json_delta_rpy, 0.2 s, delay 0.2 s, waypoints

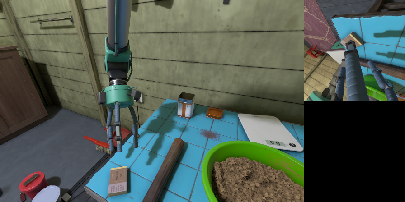R 558 466 93, -63 -19 -75, 73 20 -66, 80. Camera 238 291 451, 86 18 -48, 18 -98 -5

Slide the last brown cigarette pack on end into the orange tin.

{"arm": {"position": {"x": -23.7, "y": 13.6, "z": -29.9}, "rotation": {"roll": -0.6, "pitch": 4.0, "yaw": 2.9}}}
